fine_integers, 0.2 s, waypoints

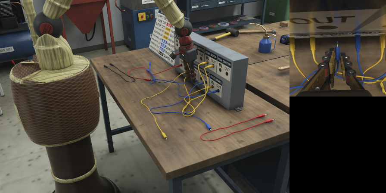R 676 -158 77, 19 1 -98, -1 -100 -1, 11. Base. Camera -33 -1325 716, 31 82 -47, 92 -38 -7
67566,-15772,7739,-31157,121,-3034,1071,0,0,0

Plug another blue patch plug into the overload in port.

68170,-15859,8166,-31152,120,-3029,0,1,-7,-3
